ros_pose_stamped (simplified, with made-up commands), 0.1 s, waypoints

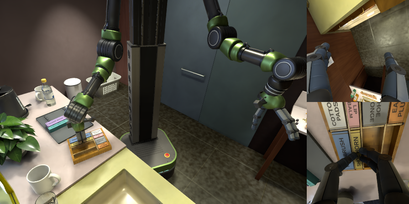R 292 -484 48, 0 -1 -100, 98 21 0, 4, tips 0 -10 146, 12 11 146, -12 11 147. L 727 221 305, 48 0 -88, -88 0 -48, 126, tips 0 75 145, 12 -74 147, -12 -74 147. Base. Camera 1002 -383 711, -78 32 -54, 35 94 6
right_pose: {position: {x: 0.2922, y: -0.4843, z: 0.0482}, orientation: {x: 0.628, y: 0.778, z: -0.003, w: 0.003}}
right_gripper: {position: 0.0039}
right_thumb: {thumb_x: 0.0000, thumb_y: -0.0103, thumb_z: 0.1458}
right_index: {index_x: 0.0115, index_y: 0.0107, index_z: 0.1465}
right_middle: {middle_x: -0.0115, middle_y: 0.0106, middle_z: 0.1468}
left_pose: {position: {x: 0.7266, y: 0.2211, z: 0.3047}, orientation: {x: -0.685, y: 0.685, z: -0.174, w: 0.174}}
left_gripper: {position: 0.1261}
left_thumb: {thumb_x: 0.0000, thumb_y: 0.0752, thumb_z: 0.1454}
left_index: {index_x: 0.0115, index_y: -0.0741, index_z: 0.1465}
left_middle: {middle_x: -0.0115, middle_y: -0.0741, middle_z: 0.1465}
base: {forward: 0.0000, left: 0.0000, turn_left: 0.000}

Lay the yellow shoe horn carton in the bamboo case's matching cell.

right_pose: {position: {x: 0.2918, y: -0.4838, z: 0.0459}, orientation: {x: 0.628, y: 0.779, z: -0.002, w: 0.002}}
right_gripper: {position: 0.0156}
right_thumb: {thumb_x: 0.0000, thumb_y: -0.0175, thumb_z: 0.1456}
right_index: {index_x: 0.0115, index_y: 0.0162, index_z: 0.1465}
right_middle: {middle_x: -0.0115, middle_y: 0.0161, middle_z: 0.1467}
left_pose: {position: {x: 0.7269, y: 0.2209, z: 0.3047}, orientation: {x: -0.685, y: 0.685, z: -0.175, w: 0.175}}
base: {forward: 0.0004, left: 0.0003, turn_left: 0.001}
